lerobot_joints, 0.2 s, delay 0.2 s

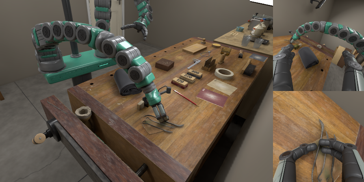R joints 12 21 -18 8 12 15 63, 930 11 13, 60 17 -79, 63 -71 32, 6, tips 0 -12 130, 12 9 130, -12 14 131. L joints 51 1 2 35 68 31 -41, 457 203 246, 53 -84 -12, -81 -54 24, 126, tips 0 75 145, 12 -74 147, -12 -74 147. Camera 1226 -424 522, -61 53 -58, 63 77 4
{"right_j1.pos": 11.8, "right_j2.pos": 21.3, "right_j3.pos": -18.0, "right_j4.pos": 7.6, "right_j5.pos": 12.1, "right_j6.pos": 14.5, "right_j7.pos": 63.3, "right_grip.pos": 5, "right_thumb_x.pos": 0.0, "right_thumb_y.pos": -12.3, "right_thumb_z.pos": 130.0, "right_index_x.pos": 11.5, "right_index_y.pos": 8.6, "right_index_z.pos": 129.9, "right_middle_x.pos": -11.5, "right_middle_y.pos": 13.5, "right_middle_z.pos": 130.9, "left_j1.pos": 51.1, "left_j2.pos": 1.3, "left_j3.pos": 1.8, "left_j4.pos": 35.0, "left_j5.pos": 68.2, "left_j6.pos": 30.9, "left_j7.pos": -41.1, "left_grip.pos": 100, "left_thumb_x.pos": 0.0, "left_thumb_y.pos": 75.2, "left_thumb_z.pos": 145.4, "left_index_x.pos": 11.5, "left_index_y.pos": -74.1, "left_index_z.pos": 146.5, "left_middle_x.pos": -11.5, "left_middle_y.pos": -74.1, "left_middle_z.pos": 146.5}

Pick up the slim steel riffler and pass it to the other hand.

{"right_j1.pos": 11.7, "right_j2.pos": 21.2, "right_j3.pos": -17.9, "right_j4.pos": 7.5, "right_j5.pos": 12.1, "right_j6.pos": 14.6, "right_j7.pos": 63.3, "right_grip.pos": 10, "right_thumb_x.pos": 0.0, "right_thumb_y.pos": -15.0, "right_thumb_z.pos": 129.9, "right_index_x.pos": 11.5, "right_index_y.pos": 13.8, "right_index_z.pos": 130.4, "right_middle_x.pos": -11.5, "right_middle_y.pos": 14.9, "right_middle_z.pos": 131.0, "left_j1.pos": 51.1, "left_j2.pos": 1.3, "left_j3.pos": 1.8, "left_j4.pos": 35.0, "left_j5.pos": 68.1, "left_j6.pos": 30.9, "left_j7.pos": -41.1, "left_grip.pos": 100, "left_thumb_x.pos": 0.0, "left_thumb_y.pos": 75.2, "left_thumb_z.pos": 145.4, "left_index_x.pos": 11.5, "left_index_y.pos": -74.1, "left_index_z.pos": 146.5, "left_middle_x.pos": -11.5, "left_middle_y.pos": -74.1, "left_middle_z.pos": 146.5}
